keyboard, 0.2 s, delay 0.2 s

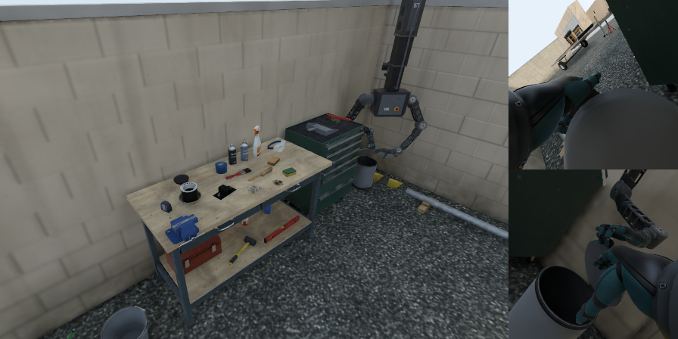R 1489 1634 2978, -44 84 32, -76 -53 36, 96, tips 15 -11 123, 21 105 124, 3 106 125, -13 104 122. L 1387 1573 3031, 6 97 -23, 5 23 97, 0, tips 64 -96 80, 23 -80 104, 5 -84 111, -13 -79 106. Base. Camera 2096, 0 52 85, 100 0 0

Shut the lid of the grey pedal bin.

R> d9 r1 w1 L> d2 f30 s21 i5
